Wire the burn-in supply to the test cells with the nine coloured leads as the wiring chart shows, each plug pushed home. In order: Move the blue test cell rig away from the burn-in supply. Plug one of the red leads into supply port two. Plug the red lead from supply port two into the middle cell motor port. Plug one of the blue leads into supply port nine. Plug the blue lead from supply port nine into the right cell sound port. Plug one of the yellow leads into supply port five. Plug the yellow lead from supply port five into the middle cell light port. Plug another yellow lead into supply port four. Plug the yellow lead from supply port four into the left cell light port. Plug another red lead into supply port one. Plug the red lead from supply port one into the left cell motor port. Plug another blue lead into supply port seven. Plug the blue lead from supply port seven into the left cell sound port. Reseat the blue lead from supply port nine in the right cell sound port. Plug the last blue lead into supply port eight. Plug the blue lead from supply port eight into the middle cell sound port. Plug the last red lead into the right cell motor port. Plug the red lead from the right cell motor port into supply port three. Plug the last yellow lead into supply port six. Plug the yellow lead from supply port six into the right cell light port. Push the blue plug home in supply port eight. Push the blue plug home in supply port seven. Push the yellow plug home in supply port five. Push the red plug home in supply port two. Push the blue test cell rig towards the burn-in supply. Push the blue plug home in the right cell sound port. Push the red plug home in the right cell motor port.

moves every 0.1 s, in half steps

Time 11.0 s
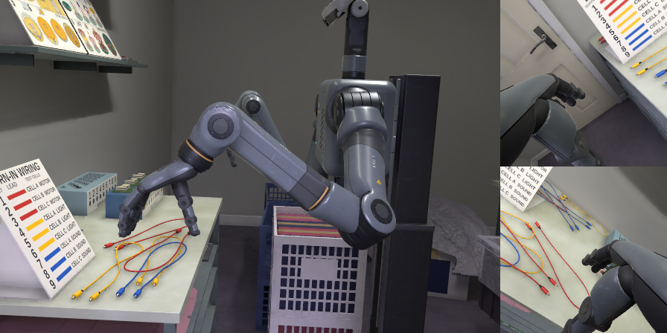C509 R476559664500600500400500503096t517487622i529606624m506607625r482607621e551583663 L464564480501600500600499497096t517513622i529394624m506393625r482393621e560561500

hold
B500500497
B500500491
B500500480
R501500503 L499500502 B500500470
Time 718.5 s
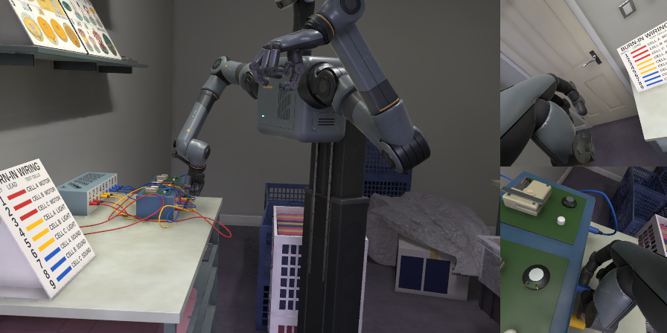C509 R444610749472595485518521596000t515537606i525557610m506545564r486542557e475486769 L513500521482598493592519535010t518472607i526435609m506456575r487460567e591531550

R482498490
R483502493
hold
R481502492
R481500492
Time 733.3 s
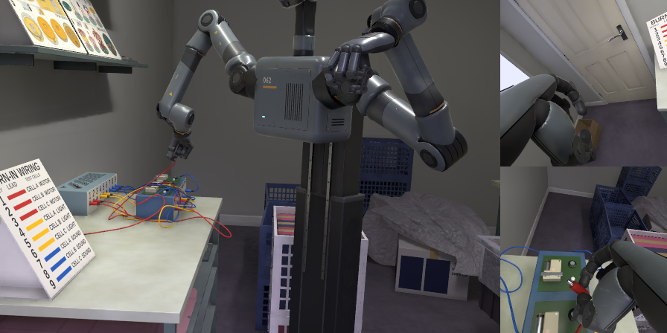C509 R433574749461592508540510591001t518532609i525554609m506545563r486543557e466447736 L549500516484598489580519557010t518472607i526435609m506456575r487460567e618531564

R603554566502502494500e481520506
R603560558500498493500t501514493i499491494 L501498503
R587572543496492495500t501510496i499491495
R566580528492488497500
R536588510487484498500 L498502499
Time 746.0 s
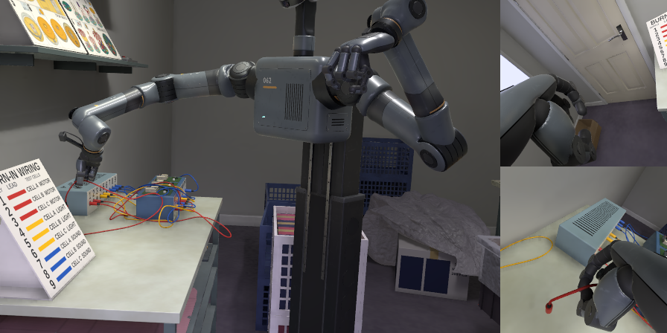C509 R367584662476597491481504598000t516541606i524548608m506545563r486543556e427504710 L549500516484598489580519557010t518472607i526435609m506456575r487460567e618531564

R499500497500496500500
hold
hold
hold
hold
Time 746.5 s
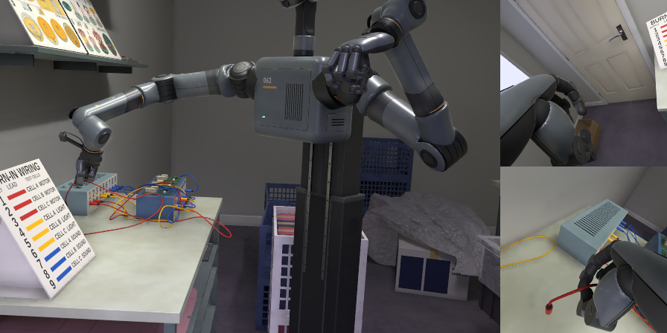C509 R367584662476597491481505598000t516541606i524548608m506545563r486543556e427504710 L549500516484598489580519557010t518472607i526435609m506456575r487460567e618531564

hold
hold
hold
hold
hold
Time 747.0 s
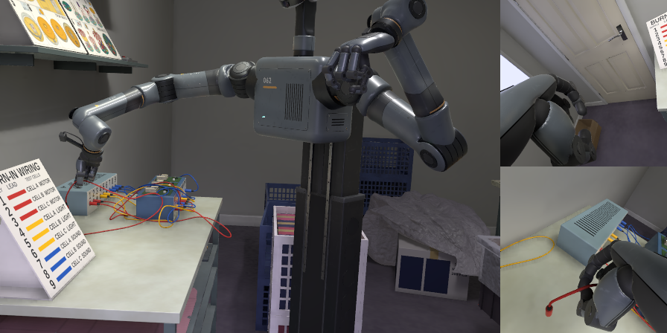C509 R367584662476597491481505598000t516541606i524548608m506545563r486543556e427504710 L549500516484598489580519557010t518472607i526435609m506456575r487460567e618531564

hold
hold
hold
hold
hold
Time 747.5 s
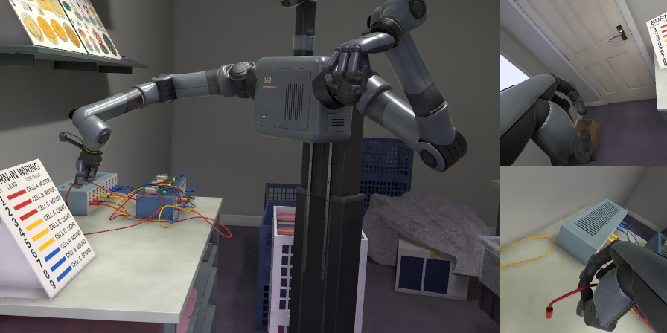C509 R367584662476597491481505598000t516541606i524548608m506545563r486543556e427504710 L549500516484598489580519557010t518472607i526435609m506456575r487460567e618531564

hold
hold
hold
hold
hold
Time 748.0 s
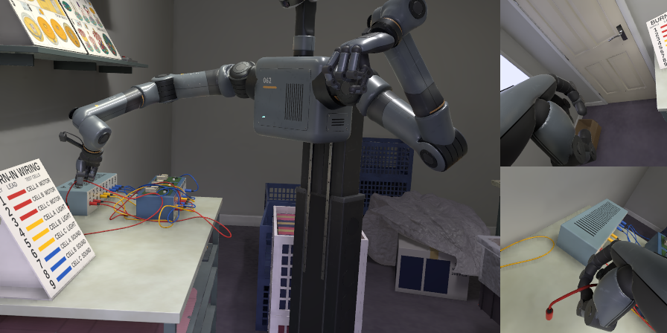C509 R367584662476597491481505598000t516541606i524548608m506545563r486543556e427504710 L549500516484598489580519557010t518472607i526435609m506456575r487460567e618531564

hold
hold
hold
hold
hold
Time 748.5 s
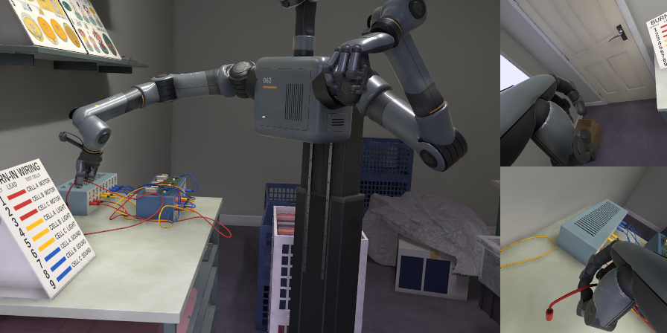C509 R367584662476597491481505598000t516541606i524548608m506545563r486543556e427504710 L549500516484598489580519557010t518472607i526435609m506456575r487460567e618531564

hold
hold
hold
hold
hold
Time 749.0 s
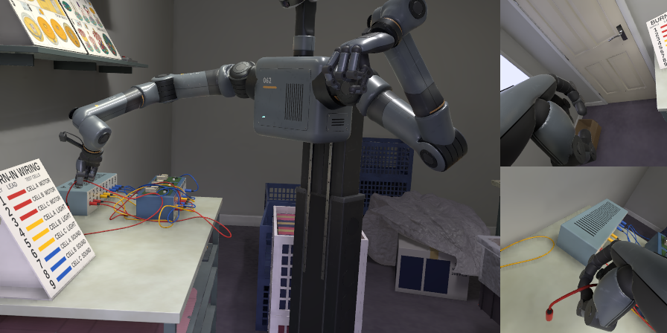C509 R367584662476597491481505598000t516541606i524548608m506545563r486543556e427504710 L549500516484598489580519557010t518472607i526435609m506456575r487460567e618531564

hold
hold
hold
R502524501500498500500
R503548502499496502500
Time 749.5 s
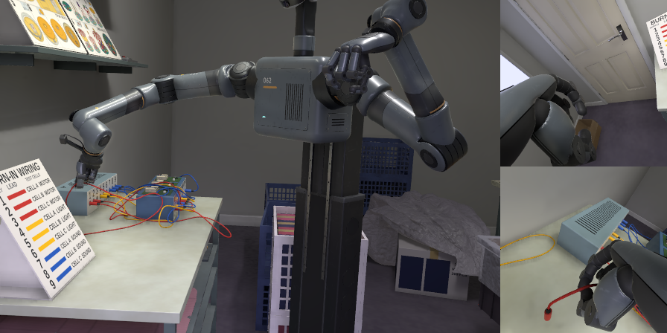C509 R368587662476597490480505598000t516541606i524548608m506545563r486543556e427505709 L549500516484598489580519557010t518472607i526435609m506456575r487460567e618531564

R503560502497494501500
R505558503498494499500
R513552506500496500500
R519544508500496500500
R522540510500496500500
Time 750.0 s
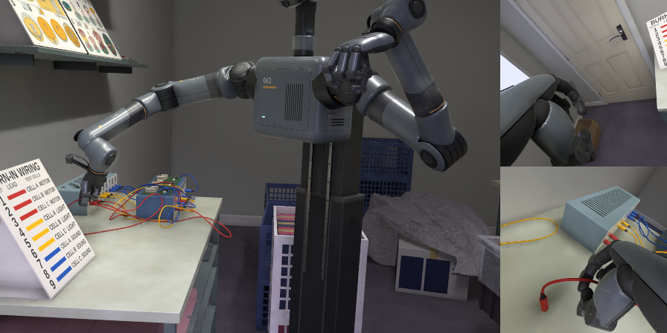C509 R371601663477597489475505597000t516541606i524548608m506545563r486543556e428511708 L549500516484598489580519557010t518472607i526435609m506456575r487460567e618531564

R522540510
R522538510499498502500
R521538512
R519534511500498500500
R522532510
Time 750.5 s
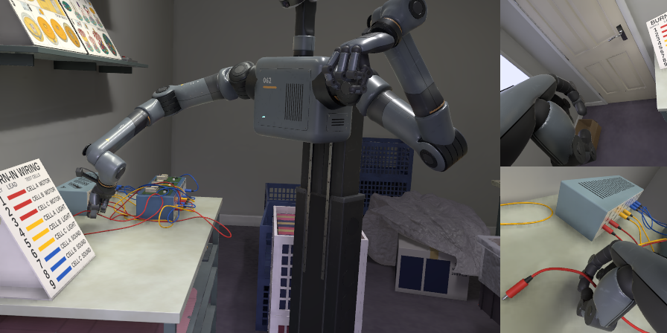C509 R376612666477596488474505596000t516541606i524548608m506545563r486543556e430515710 L549500516484598489580519557010t518472607i526435609m506456575r487460567e618531564

R522530510
R520530509
R518526510
R516522509
R509514504t502499500i500501498m500499503r500499503
